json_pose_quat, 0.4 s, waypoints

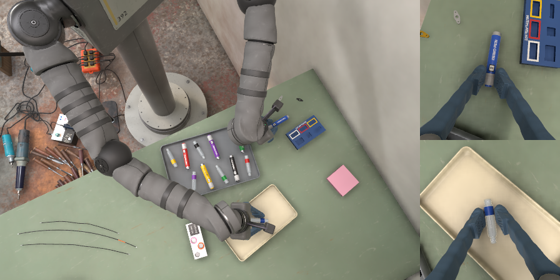R 780 -224 22, 40 31 -87, 62 -79 0, 16. L 617 51 19, 16 50 -85, 95 -31 0, 13. Camera 649 -300 993, -16 18 -97, 76 65 -1
{"right": {"position": [0.780, -0.224, 0.022], "rotation": [0.082, -0.913, -0.315, -0.246], "gripper": 0.016}, "left": {"position": [0.617, 0.051, 0.019], "rotation": [0.161, -0.777, -0.567, -0.222], "gripper": 0.013}}

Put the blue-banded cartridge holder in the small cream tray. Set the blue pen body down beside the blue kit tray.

{"right": {"position": [0.780, -0.224, 0.036], "rotation": [0.082, -0.913, -0.315, -0.245], "gripper": 0.026}, "left": {"position": [0.617, 0.051, 0.018], "rotation": [0.161, -0.777, -0.567, -0.221], "gripper": 0.026}}
